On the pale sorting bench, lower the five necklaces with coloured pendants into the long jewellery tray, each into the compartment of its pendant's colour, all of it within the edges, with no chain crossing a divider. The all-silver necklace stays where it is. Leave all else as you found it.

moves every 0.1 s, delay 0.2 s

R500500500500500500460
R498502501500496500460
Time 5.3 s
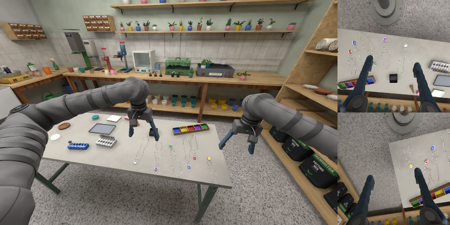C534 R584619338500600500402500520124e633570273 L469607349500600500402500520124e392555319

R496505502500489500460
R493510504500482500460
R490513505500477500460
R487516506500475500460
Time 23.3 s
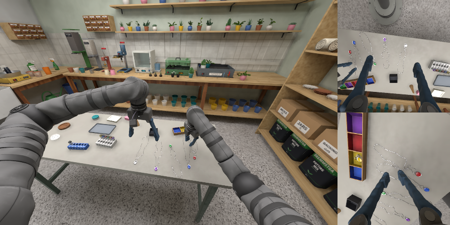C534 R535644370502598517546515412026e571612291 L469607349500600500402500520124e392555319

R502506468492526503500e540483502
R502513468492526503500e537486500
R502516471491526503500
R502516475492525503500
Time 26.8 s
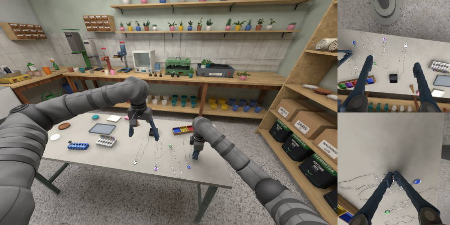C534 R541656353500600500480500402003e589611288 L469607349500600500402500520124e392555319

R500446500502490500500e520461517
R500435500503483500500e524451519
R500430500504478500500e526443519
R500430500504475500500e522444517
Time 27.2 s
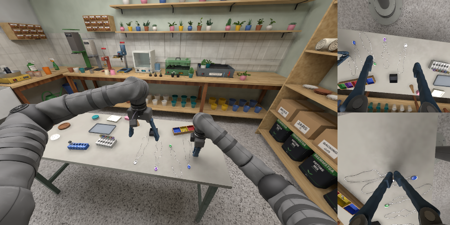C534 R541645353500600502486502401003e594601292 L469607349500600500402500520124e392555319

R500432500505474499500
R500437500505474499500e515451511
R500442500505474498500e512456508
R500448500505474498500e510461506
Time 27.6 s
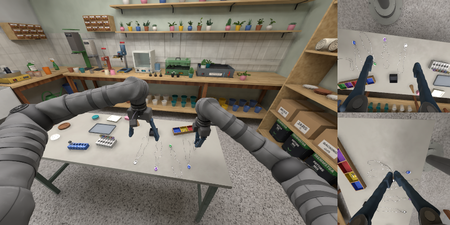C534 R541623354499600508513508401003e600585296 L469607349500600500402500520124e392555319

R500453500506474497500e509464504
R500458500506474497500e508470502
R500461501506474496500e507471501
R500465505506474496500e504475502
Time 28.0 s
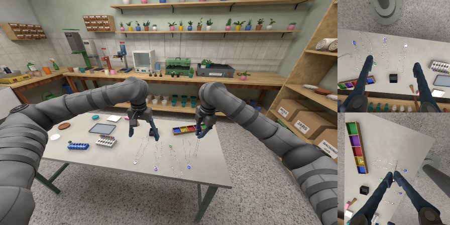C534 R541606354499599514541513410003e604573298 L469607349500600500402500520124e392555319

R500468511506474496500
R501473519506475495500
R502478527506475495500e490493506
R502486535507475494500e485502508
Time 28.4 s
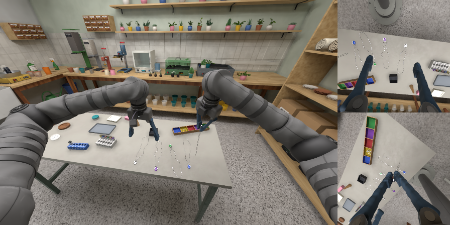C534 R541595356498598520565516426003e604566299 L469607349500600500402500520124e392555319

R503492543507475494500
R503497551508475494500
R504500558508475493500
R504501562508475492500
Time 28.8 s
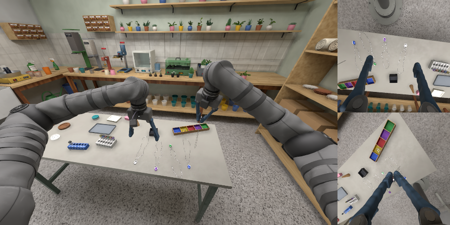C534 R542590365498597525582516445003e600566301 L469607349500600500402500520124e392555319

R505502564508475492500
R505502564508476491500
R505502564509476491500
R504502560509476490500
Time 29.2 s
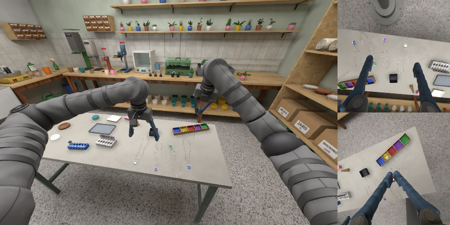C534 R543590386496595531596512475003e582571306 L469607349500600500402500520124e392555319

R504501555509476490500
R503500547509478490500
R503499540508481492500
R503499532507486494500
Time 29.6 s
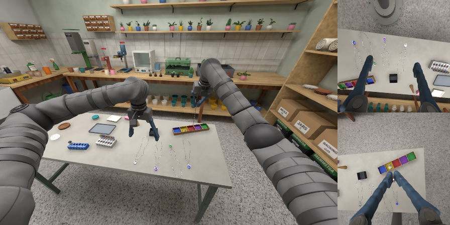C534 R544591403496593536600504498003e573566309 L469607349500600500402500520124e392555319

R502499524505491496500
R502500515503495497500
hold
hold
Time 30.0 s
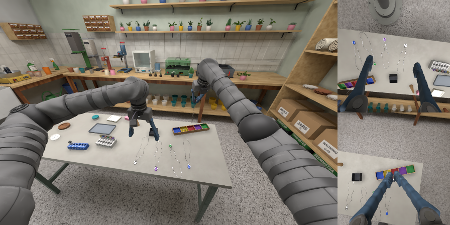C534 R545591414496591541599497516003e567558310 L469607349500600500402500520124e392555319

hold
hold
hold
hold
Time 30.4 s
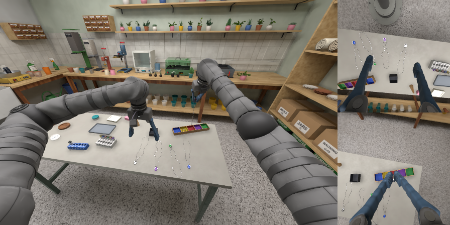C534 R545591416497590543598495518003e565556310 L469607349500600500402500520124e392555319

hold
hold
hold
hold
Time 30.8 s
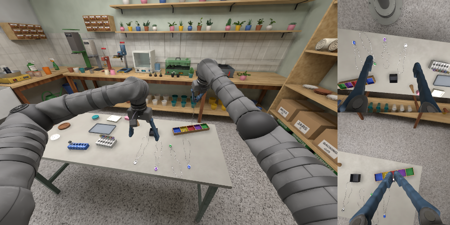C534 R545591416497590543598495518003e565556310 L469607349500600500402500520124e392555319

hold
hold
hold
hold
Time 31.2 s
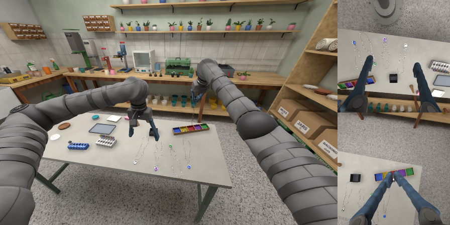C534 R545591416497590543598495518003e565556310 L469607349500600500402500520124e392555319

R500508500501500501500
R500518500501499502500
R500531500501499503500
R500541500501499504500
R499548500501499505500
R499553500502498506500
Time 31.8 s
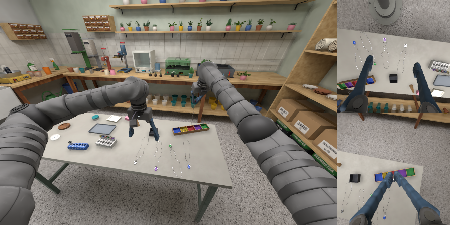C534 R545596416495590543598497519003e568563310 L469607349500600500402500520124e392555319

R500555500502498507500
R499555499502498507500
R500555500502499506500
R499555500502499506500
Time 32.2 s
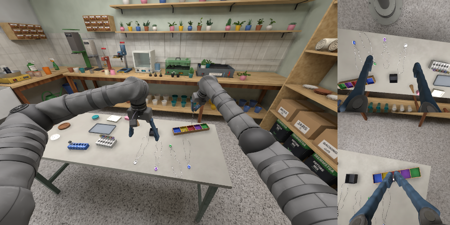C534 R545613416488589545598502521003e573576307 L469607349500600500402500520124e392555319

R499556500502499506500
R499555501502499506500
R500553501502499506500
R499549501502499505500
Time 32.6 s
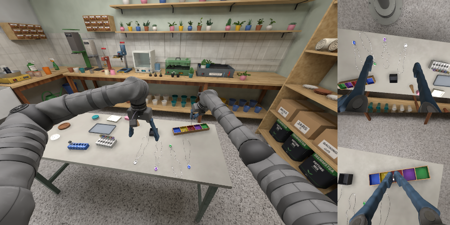C534 R545628416483587546597508522003e574584305 L469607349500600500402500520124e392555319

R499543501502499505500
R499537501502499504500
R499528502
R500521501501499502500
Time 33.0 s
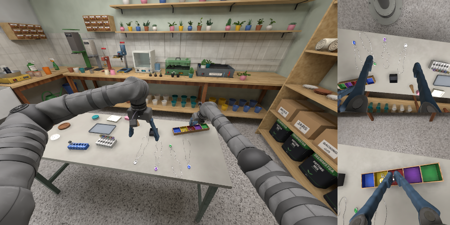C534 R544646416476585547596514523003e573592303 L469607349500600500402500520124e392555319

R500513501
R500508500
hold
R499502500
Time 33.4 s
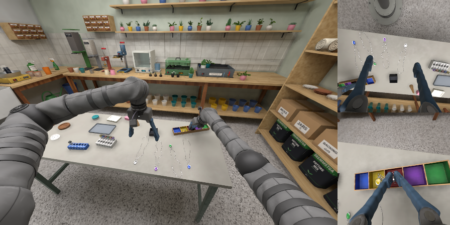C534 R544653416474584548596516524003e572593302 L469607349500600500402500520124e392555319

hold
hold
hold
hold
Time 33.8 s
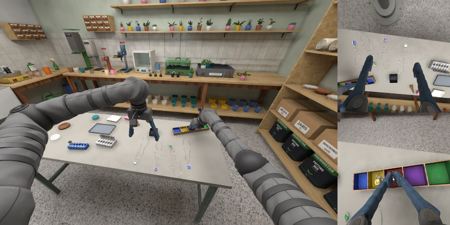C534 R544653416474584548596516524003e572593302 L469607349500600500402500520124e392555319

hold
hold
hold
hold
R500500500500500500510
R500500500500500500508
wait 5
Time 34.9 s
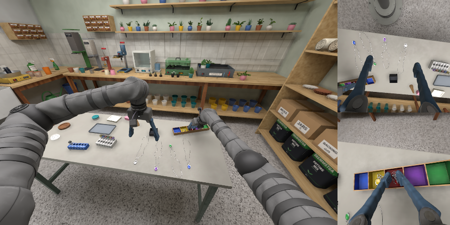C534 R544653417474584548596516525014e572593303 L469607349500600500402500520124e392555319

hold
hold
hold
R501494500
R501486500
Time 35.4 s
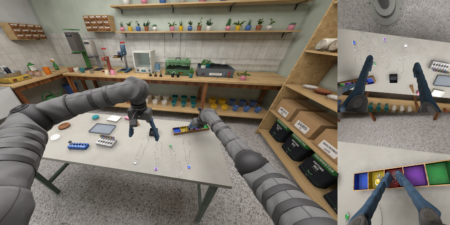C534 R544653417474584548596516525014e572593302 L469607349500600500402500520124e392555319

R500474500
R499467499500501501512
R498473493497506502500
R497485485493511504500
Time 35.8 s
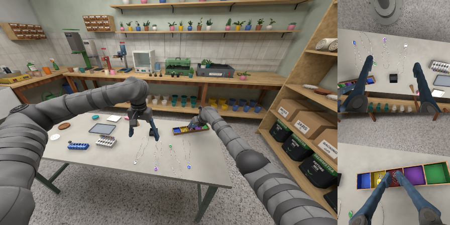C534 R544647416474584548596516524014e574592302 L469607349500600500402500520124e392555319

R493496474490516506500
R492501467488518506500
R491503462487520506500
R490502460487521506500
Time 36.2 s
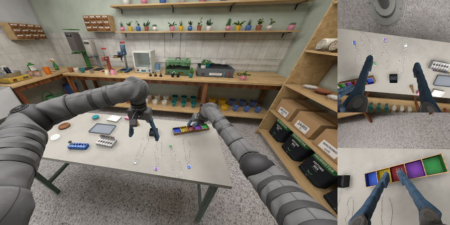C534 R543643410476586545597522509026e577596300 L469607349500600500402500520124e392555319

R490502459487522506500e510518488
R491502459487522506500
R491501459487522505500
R490501459487522505500
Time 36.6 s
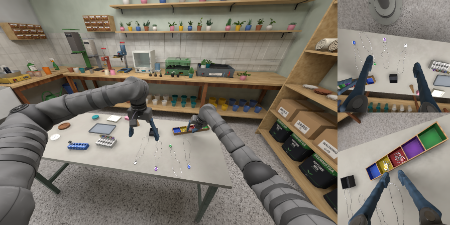C534 R540644397480590538594528482026e581603296 L469607349500600500402500520124e392555319

R490500459488522504500
R490501459488522504500
R490501459488522503500
R490501460488523503500
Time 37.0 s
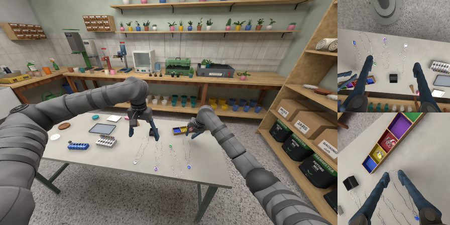C534 R537644384484594531585529457026e582607292 L469607349500600500402500520124e392555319

R490500460489523502500
R490501459489523502500
R491501459489523501500
R490501459489524501500
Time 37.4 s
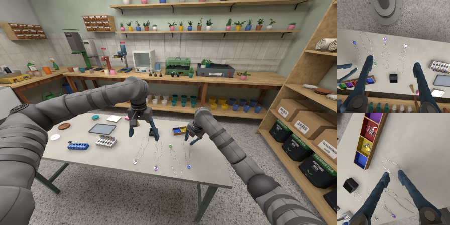C534 R533644371488596524570525434026e583611290 L469607349500600500402500520124e392555319

R490501459489524501500
R490501459489524500500e507498499
R490500459490524500500
R490501459490524499500
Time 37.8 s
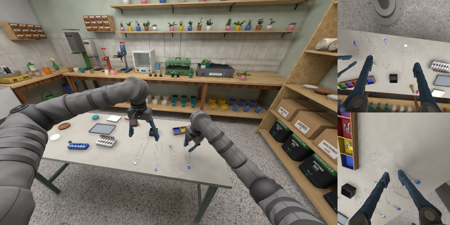C534 R530644358492598516550518415026e585611289 L469607349500600500402500520124e392555319

R490504459490524499500
R491509460490524498500
R492514464491524498500
R493516469491523498500e505495502
